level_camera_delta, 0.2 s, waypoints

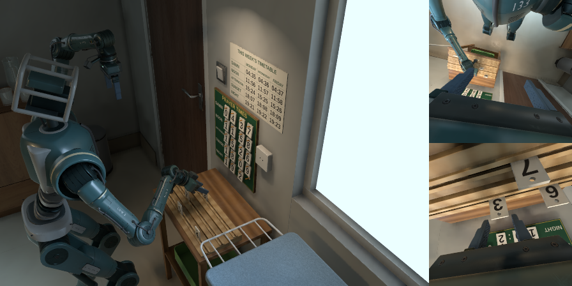R -74 1146 1361, 63 70 34, -47 -1 88, 48. L -415 665 1398, 0 100 0, -50 0 86, 110. Camera 1930, -1 55 83, 100 2 0

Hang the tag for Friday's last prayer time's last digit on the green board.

R500522501500500500500 L500500500
